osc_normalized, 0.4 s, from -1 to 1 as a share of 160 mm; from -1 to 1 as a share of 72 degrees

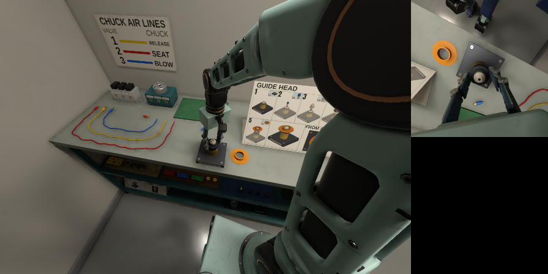R 355 259 95, 0 0 -100, -76 65 0, 53. Base. Camera -8 161 568, 61 22 -76, 34 -94 0

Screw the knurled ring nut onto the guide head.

[-0.001, 0.000, -0.007, 0.000, 0.001, -0.150, 0.43, 0.000, 0.000, 0.000]
